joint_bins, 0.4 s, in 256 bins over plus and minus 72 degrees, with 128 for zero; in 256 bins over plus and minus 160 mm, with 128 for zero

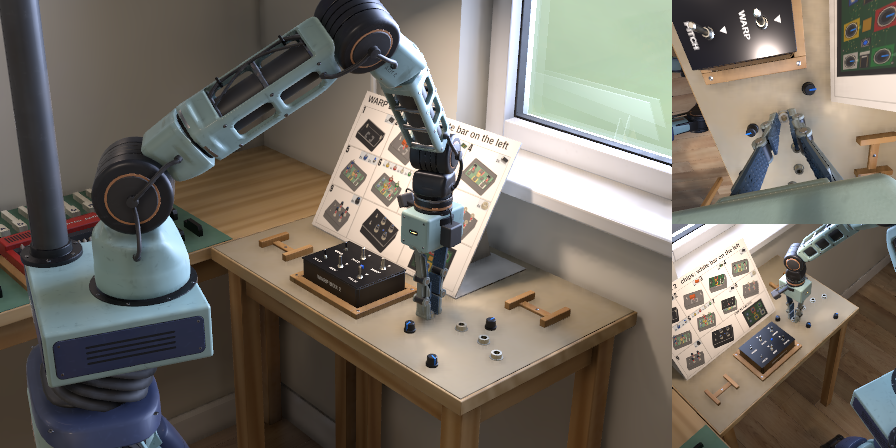R joints 14 52 33 100 -42 41 -72, 529 98 827, 0 1 -100, 91 40 1, 16. Torso joints 383. Base. Camera -163 -1256 1650, 33 85 -41, 93 -36 0

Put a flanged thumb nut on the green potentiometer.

135 123 139 129 127 137 108 16 128 128 128 128
